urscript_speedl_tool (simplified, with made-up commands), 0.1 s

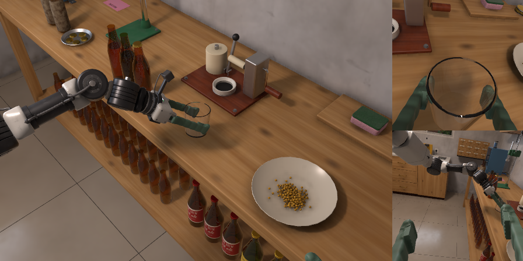R 106 541 200, -65 20 73, 67 -30 68, 124. L -13 804 834, 78 59 21, 33 -11 -94, 74. Camera 904, -2 71 70, 100 2 0

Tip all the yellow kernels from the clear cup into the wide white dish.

right: speedl(in_tool([0.000, 0.000, 0.000, 0.00, 0.00, 0.00]), a=5)
right: rq_move(0)
left: speedl(in_tool([-0.113, -0.089, 0.011, -0.08, 0.33, 0.39]), a=5)
left: rq_move(107)
